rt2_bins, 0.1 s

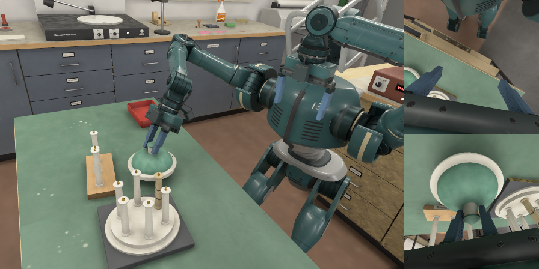R 513 -252 102, 50 1 -86, -1 100 0, 29. L 281 64 298, 0 0 -100, 0 100 0, 110. Base. Camera 948 345 595, -64 -58 -51, -70 71 8

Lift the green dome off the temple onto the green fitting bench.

0 128 128 122 128 128 128 255 128 128 128 128 128 128 0 128 128 128
